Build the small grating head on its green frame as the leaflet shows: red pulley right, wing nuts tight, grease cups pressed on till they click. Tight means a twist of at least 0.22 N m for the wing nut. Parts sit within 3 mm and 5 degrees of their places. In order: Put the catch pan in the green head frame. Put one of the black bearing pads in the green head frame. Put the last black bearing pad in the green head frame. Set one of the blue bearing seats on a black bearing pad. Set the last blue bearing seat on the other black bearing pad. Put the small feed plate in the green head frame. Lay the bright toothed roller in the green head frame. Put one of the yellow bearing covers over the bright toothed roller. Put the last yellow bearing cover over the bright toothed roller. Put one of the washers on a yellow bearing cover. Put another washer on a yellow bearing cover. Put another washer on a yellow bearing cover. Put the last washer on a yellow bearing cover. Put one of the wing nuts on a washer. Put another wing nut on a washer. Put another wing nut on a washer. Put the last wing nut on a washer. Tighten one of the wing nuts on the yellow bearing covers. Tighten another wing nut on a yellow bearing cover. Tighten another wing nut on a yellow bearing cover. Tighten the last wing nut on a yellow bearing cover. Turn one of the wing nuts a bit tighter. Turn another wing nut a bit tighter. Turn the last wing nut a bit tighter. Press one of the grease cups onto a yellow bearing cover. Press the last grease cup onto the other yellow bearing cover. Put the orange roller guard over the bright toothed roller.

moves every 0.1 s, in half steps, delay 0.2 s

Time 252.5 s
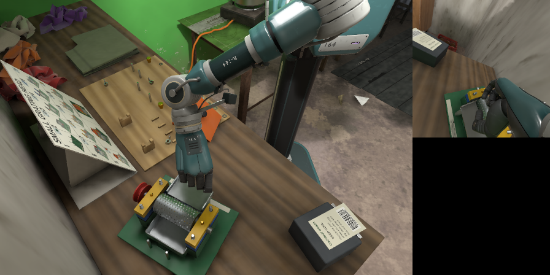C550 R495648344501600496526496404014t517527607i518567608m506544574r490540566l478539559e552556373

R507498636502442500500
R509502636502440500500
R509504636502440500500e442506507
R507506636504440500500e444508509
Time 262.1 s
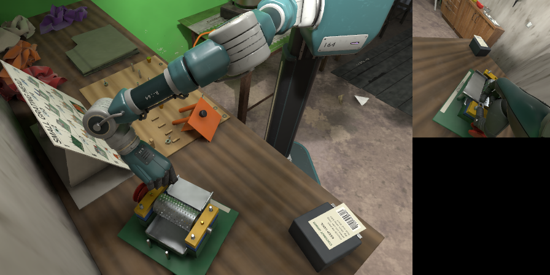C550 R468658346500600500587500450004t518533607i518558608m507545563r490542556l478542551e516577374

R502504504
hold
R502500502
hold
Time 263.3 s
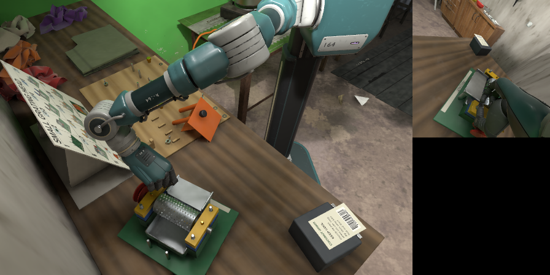C550 R468660346500600500587500450004t517533607i518558609m507545563r490543556l478542551e516578374

R502502502
R502508504
R502510504
R502510504
R502508502
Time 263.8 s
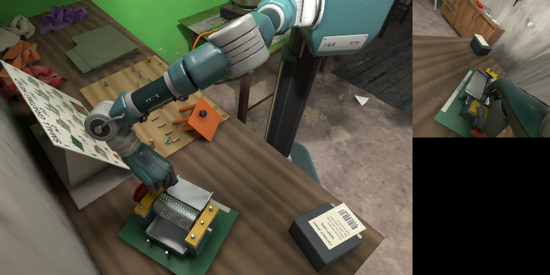C550 R468661346500600500587500450004t517533607i518558609m507545563r490543556l478542551e516579374

R502506502
R502504502
R502504502
hold
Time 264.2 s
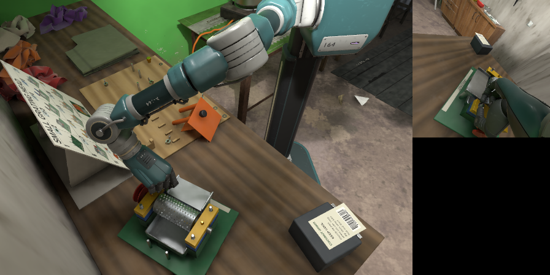C550 R468663346500600500587500450004t517533607i518558609m507545563r490543556l478542551e515580374

R502502504
hold
R502498502
hold
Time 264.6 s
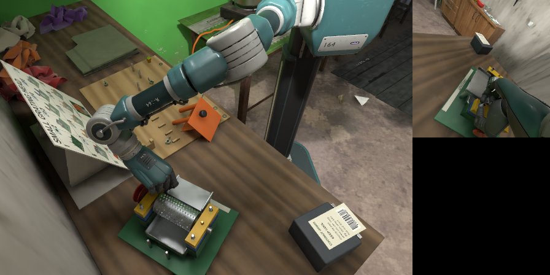C550 R468664346500600500587500450004t517533607i518558608m507545563r490543556l478542551e515581374

hold
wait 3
Rt500504498i501495497
Rt500502499i501498499
Rt500499500i500501500
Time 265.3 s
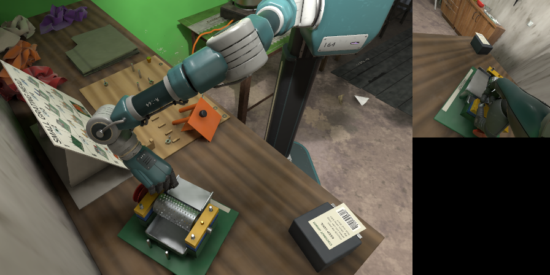C550 R468664346500600500587500450004t517533607i518558609m507545563r490543556l478542551e515581374

hold
Rt500497500i499502500
R502498504t500496500i499504500m500500501r500500501
Rt500495501i499507500m500500502r500499501l500499501
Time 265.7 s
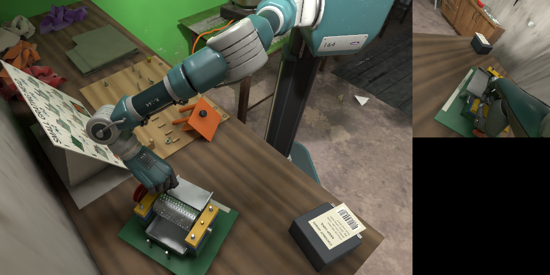C550 R468664346500600500587500450005t517532607i518559608m507545563r490543556l478542551e515581374

Rt500498500m500499505r500499502l500500503
Rm500500506r500498506l500499504
Rt500501499i500501499m500500506r500499504
Rm500500506l501498505
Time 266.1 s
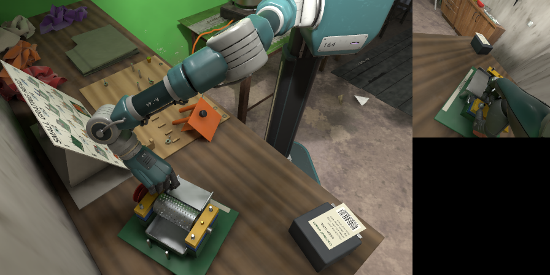C550 R468664347500600500587500450012t517528607i517565608m507544566r490542557l478541553e515580374

R502492502m500499505r500500502l501498503
R502484502l501499503
R502470502r500500502
R504460504r500500502l500500502
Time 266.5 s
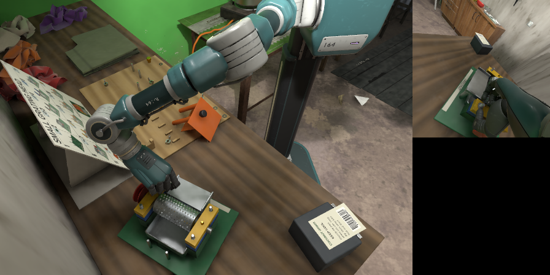C550 R468663346500600500587500450012t517528606i517566608m507544573r490541562l478539558e515580374

R504468502r500500502
R502486502r500500502
Rr500500502
Rl501500500
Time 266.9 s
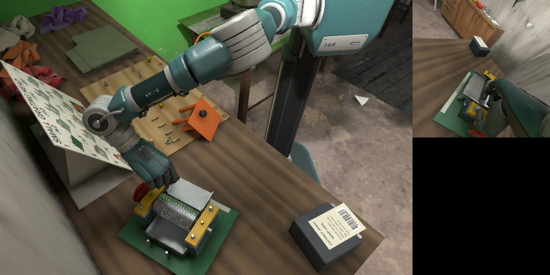C550 R468656347500600500587500450011t517528606i517566608m507543574r490541564l478539560e516576374

R502498504t500498500i500502500
R501484524500496500500
R497466550500492500500
R492466584500486500500
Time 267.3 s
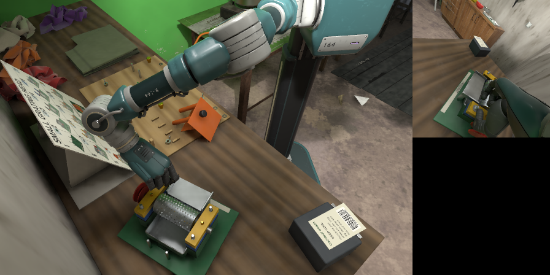C550 R468656347500600500587500450013t517528606i517566608m507543574r490541566l479539560e516576375

R489480614500480500500
R485494630500476500500e467482525
R485502632500472500500e459476533
R485506634500470500500
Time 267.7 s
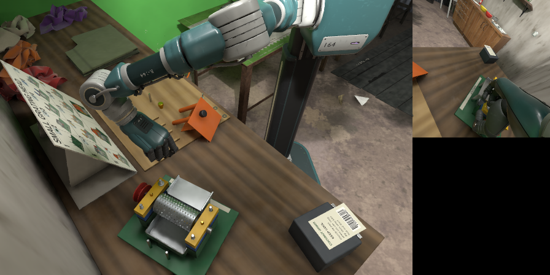C550 R466651367500600499592500461014t517526606i517568608m507543574r490541566l479539560e516571377

R487508634502468498500
R487510632502466498500
R487510632502466500500
R485512634502466502500
